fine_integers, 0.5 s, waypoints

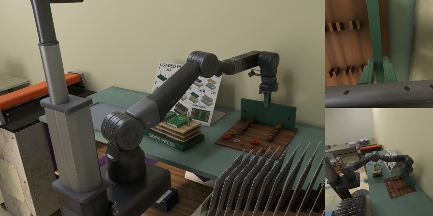R 795 -272 127, 7 0 -100, 100 1 7, 16. Base. Camera -685 -765 760, 73 56 -39, 59 -81 -7
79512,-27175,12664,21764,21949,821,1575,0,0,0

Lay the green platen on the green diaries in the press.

78603,-26860,17249,21731,21919,956,40,-1,14,0
